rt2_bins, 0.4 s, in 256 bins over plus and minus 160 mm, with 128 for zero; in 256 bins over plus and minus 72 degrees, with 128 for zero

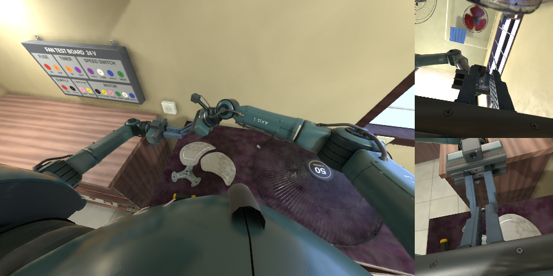R 474 184 989, -1 77 -64, 100 1 0, 8. L 474 206 970, 2 -100 1, 100 1 -1, 20. Base. Head 11 49. Camera 106 16 1394, 65 13 -75, 20 -98 0

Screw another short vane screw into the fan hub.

0 128 128 128 128 128 128 243 128 128 128 128 128 128 209 119 141 137 128 128
